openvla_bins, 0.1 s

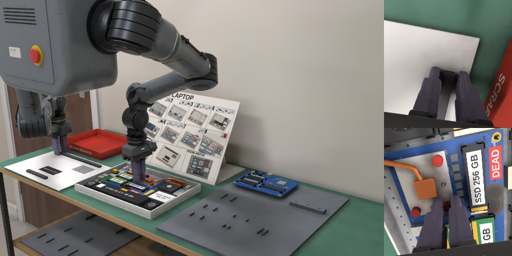R -181 167 1609, 2 95 30, -62 25 -75, 10. L -535 94 1920, 2 95 30, 64 -24 73, 23. Base. Camera 671, -2 -95 -30

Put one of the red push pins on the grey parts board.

128 128 128 128 128 128 0 128 126 127 128 128 128 64 128 128 128
